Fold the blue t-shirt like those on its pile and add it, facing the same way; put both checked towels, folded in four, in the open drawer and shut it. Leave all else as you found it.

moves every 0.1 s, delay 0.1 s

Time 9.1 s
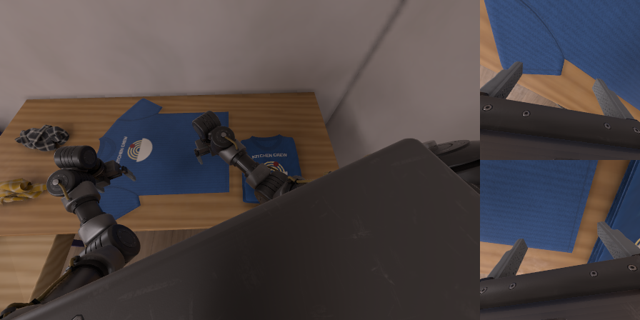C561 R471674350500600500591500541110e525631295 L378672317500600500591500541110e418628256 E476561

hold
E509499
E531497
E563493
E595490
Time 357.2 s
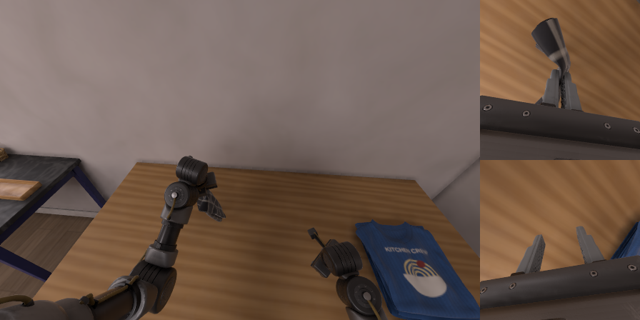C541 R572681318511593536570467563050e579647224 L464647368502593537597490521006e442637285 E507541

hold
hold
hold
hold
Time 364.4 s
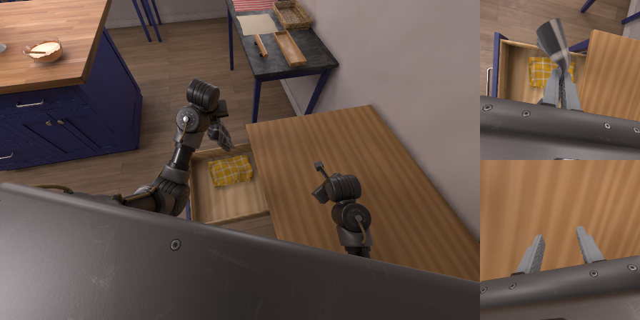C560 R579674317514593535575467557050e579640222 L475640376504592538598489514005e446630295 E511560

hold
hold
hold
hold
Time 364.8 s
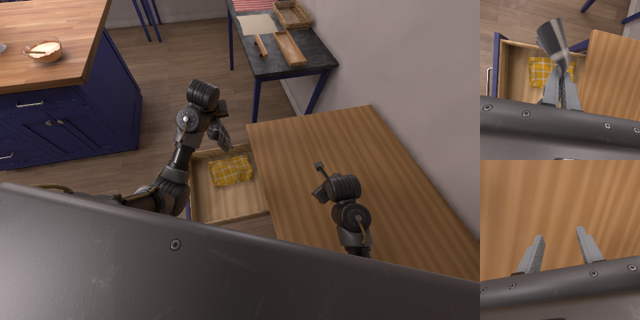C560 R579674317514593535575467557050e579640222 L475640376504592538598489514005e446630295 E512560

hold
hold
hold
hold
hold
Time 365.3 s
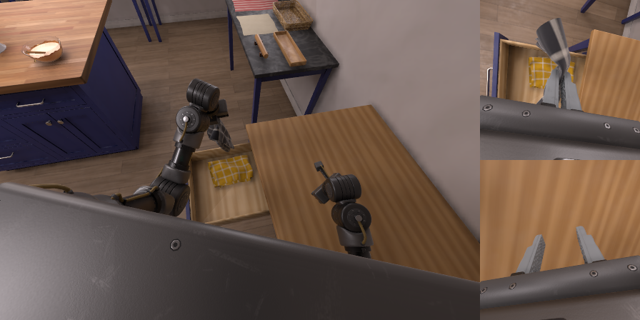C560 R579674317514593535575467557050e579640222 L475640376504592538598489514005e446630295 E512560

hold
L499500498
L496504486499500500500
L493508474498499500500
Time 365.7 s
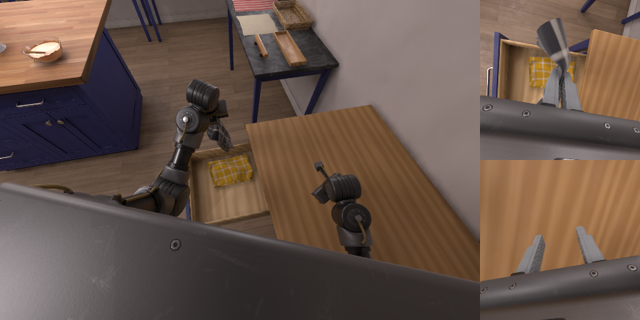C560 R579674317514593535575467557050e578640222 L474641372504593537598490514005e445631292 E511560

L491510468498499500500
L490511467498500500500
L490513467498500500500
L490514467498499500500
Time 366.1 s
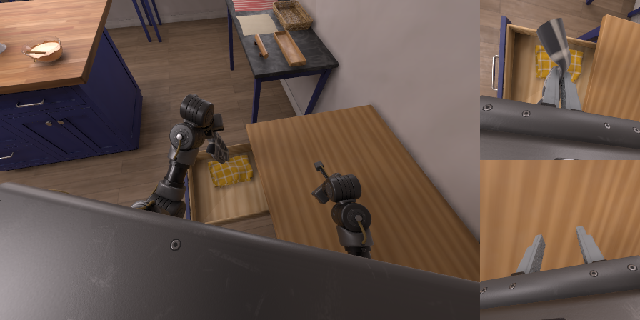C560 R579674317514593535575467557050e578640222 L470647357504594535598490515005e442637280 E512560

L489515467497499500500
L488515466497499500500
L488516465497499500500
L488518465497500500500
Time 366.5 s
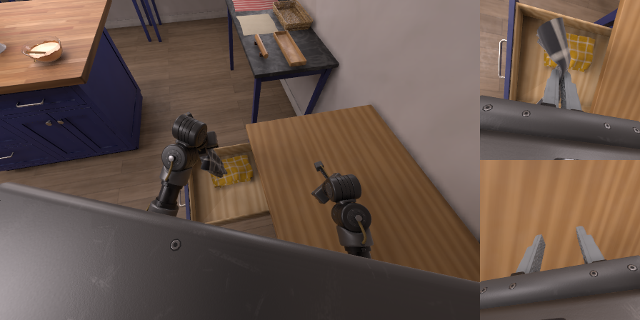C560 R579674317514593535575467557050e578640222 L465653344504595531598490517005e436640266 E511560

L488519466497500501500
L488520465497499501500
L487521464497499501500
L487522464497500500500
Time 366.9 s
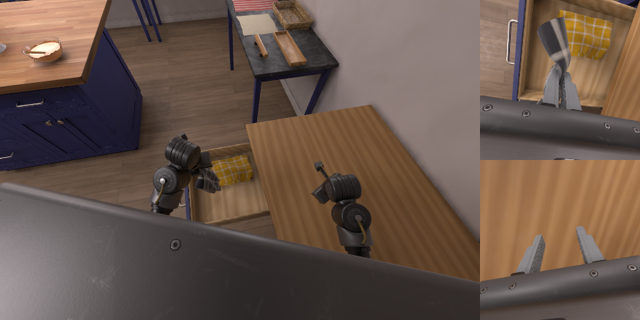C560 R579674317514593535575467557050e578640222 L460661329503596527598492518005e430641249 E511560

L486523463497500500500
L487522466497499501500
L492514479
L497504493499500500500
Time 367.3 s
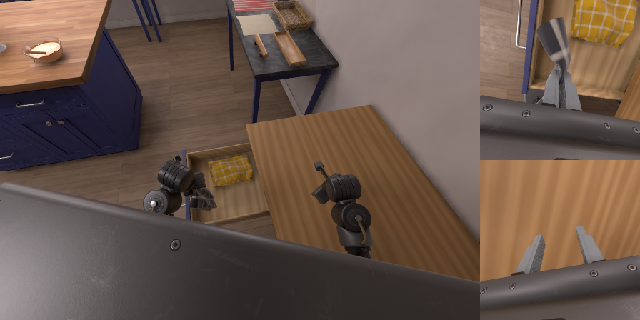C560 R579674317514592535575467557050e579640223 L455670316502597524598493518005e424639235 E511560

L500500500
hold
hold
hold
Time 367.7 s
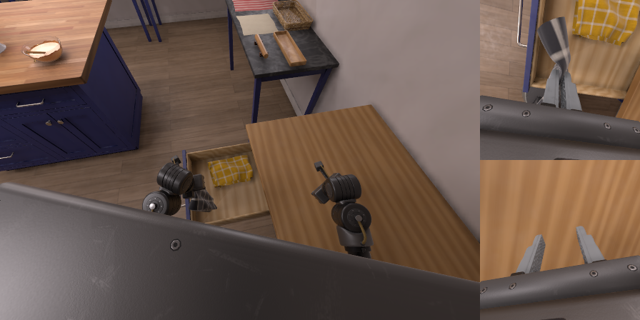C560 R579674317514593535575467557050e578640222 L455670315502597523598493518005e424639234 E511560

hold
hold
hold
L500500500
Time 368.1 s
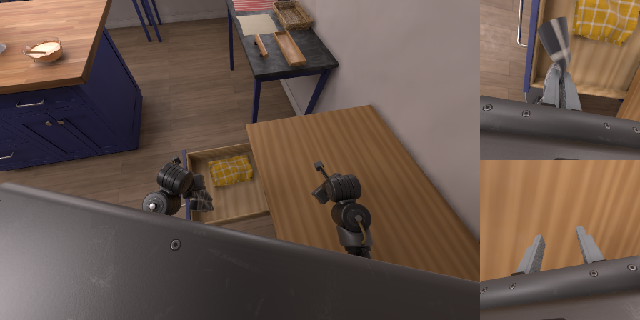C560 R579674317514593535575467557050e579640222 L455670315502597523598493518005e424639234 E512560

hold
hold
hold
hold
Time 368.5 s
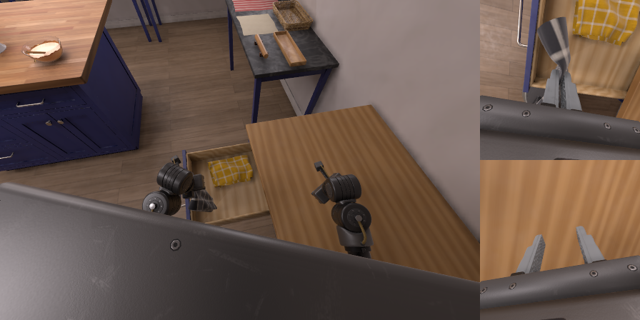C560 R579674317514593535575467557050e579640222 L455670315502597523598493518005e424639234 E512560

hold
hold
hold
hold
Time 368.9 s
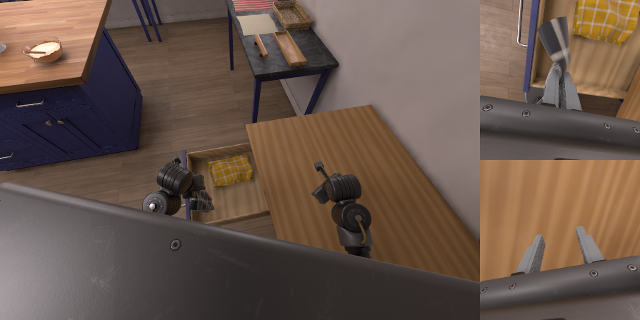C560 R579674317514593535575467557050e579640222 L455670315502597523598493518005e424639234 E511560

hold
hold
hold
hold
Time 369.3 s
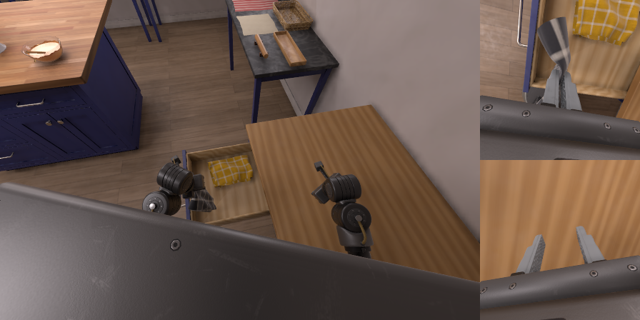C560 R579674317514593535575467557050e579640222 L455670315502597523598493518005e424639234 E512560

hold
hold
hold
hold
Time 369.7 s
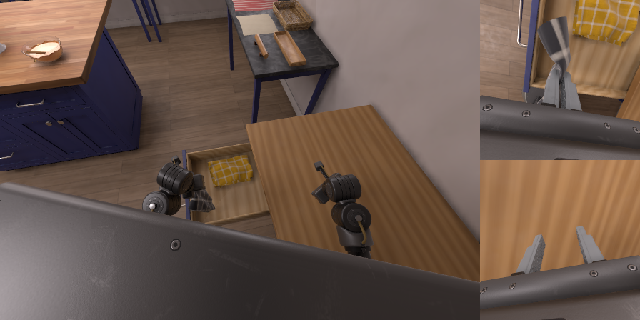C560 R579674317514593535575467557050e579640222 L455670315502597523598493518005e424639234 E512560

hold
hold
hold
hold
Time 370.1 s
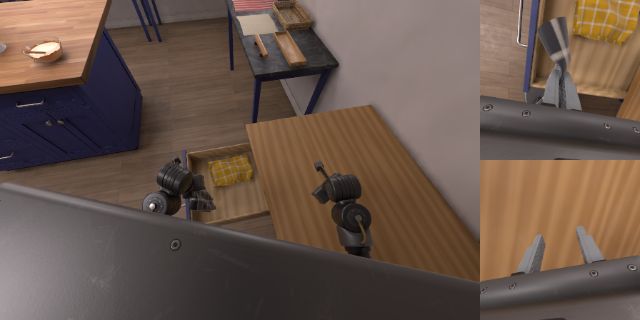C560 R579674317514593535575467557050e579640222 L455670315502597523598493518005e424639234 E511560

hold
hold
hold
hold
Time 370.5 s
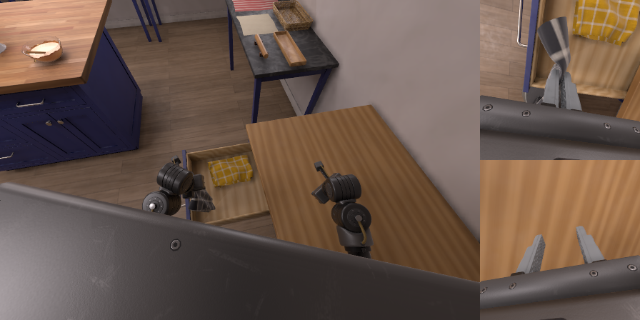C560 R579674317514593535575467557050e579640222 L455670315502597523598493518005e424639234 E511560

hold
hold
hold
hold
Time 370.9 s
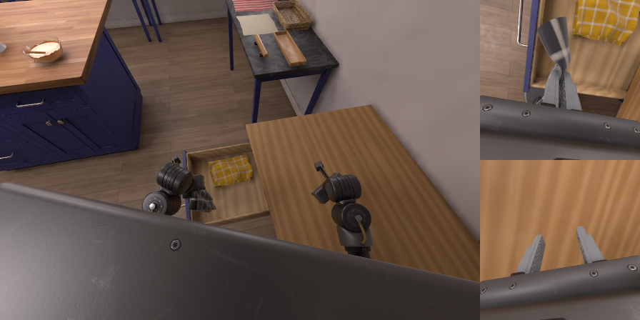C560 R579674317514593535575467557050e579640222 L455670315502597523598493518005e424639234 E512560

hold
hold
hold
L491508494499499506500
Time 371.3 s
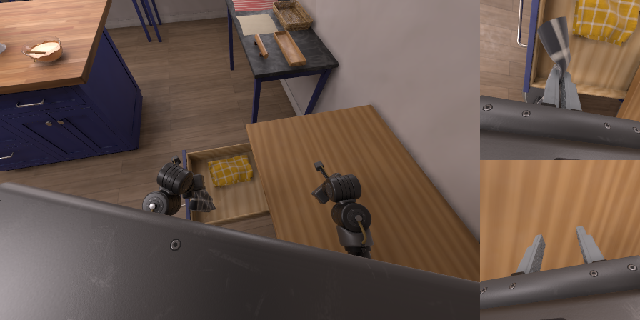C560 R579674317514593535575467557050e579640222 L455670315502597523598493518005e424639234 E512560

L482516489497497512500
L480518489496497514500
L486516492496497512500
L494514496497498508500
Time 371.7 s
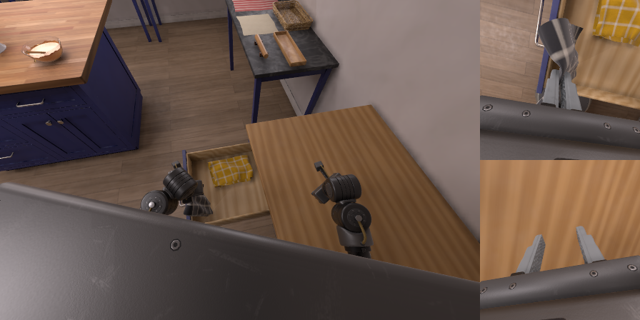C560 R580674317514593535575467557050e579640222 L448678311482597518596514522005e409637242 E512560

L501513499498499504490
L505513501
L506512501500500501500
L510511502
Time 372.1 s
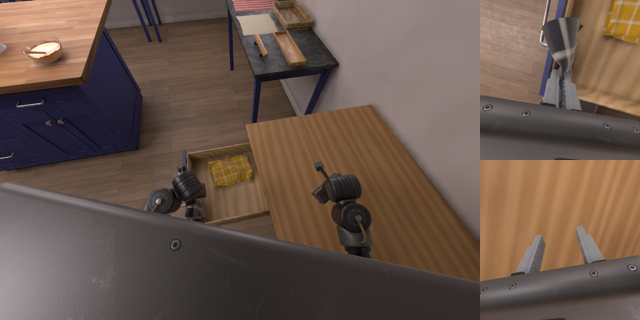C560 R579674317514593535575467557050e578640222 L449684311479596517596517523005e407637247 E511560

L515510504499499501500
L519510505498499501500
L522509506
L521510505499500500500
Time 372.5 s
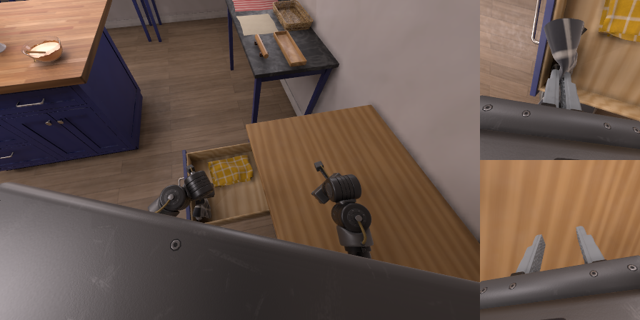C560 R579674317514593535575467557050e578640222 L458688314477596515596519523005e412638253 E511560

L518511504499500500500
L517511504499500500500
L516511504499500501500
L516512504
